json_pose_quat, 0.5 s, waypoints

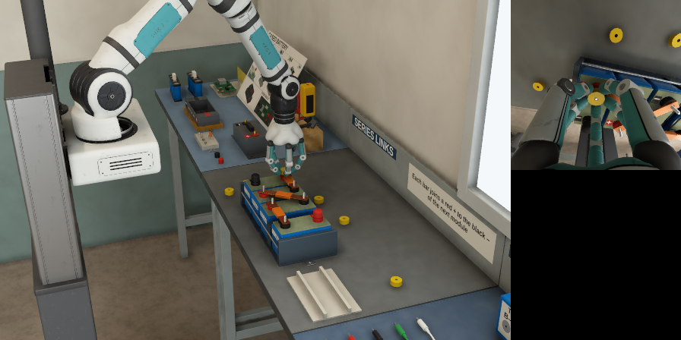R 558 150 970, 0 0 -100, -67 -75 0, 26, tips 0 -21 147, 20 -6 146, 12 18 146, -12 17 147, -19 -6 147. Base. Camera -42 -1555 1858, 26 86 -44, 95 -30 -3
{"arm": {"position": [0.558, 0.150, 0.970], "rotation": [0.002, 0.934, -0.356, -0.001], "gripper": 0.026, "thumb": [0.000, -0.021, 0.147], "index": [0.020, -0.006, 0.146], "middle": [0.012, 0.018, 0.146], "ring": [-0.012, 0.017, 0.147], "little": [-0.019, -0.006, 0.147]}, "base": [0.000, 0.000, 0.000]}

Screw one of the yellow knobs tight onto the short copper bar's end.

{"arm": {"rotation": [-0.001, 0.988, 0.154, -0.002], "gripper": 0.034, "thumb": [0.000, -0.025, 0.146], "index": [0.024, -0.008, 0.145], "middle": [0.015, 0.020, 0.145], "ring": [-0.014, 0.021, 0.147], "little": [-0.024, -0.008, 0.146]}}
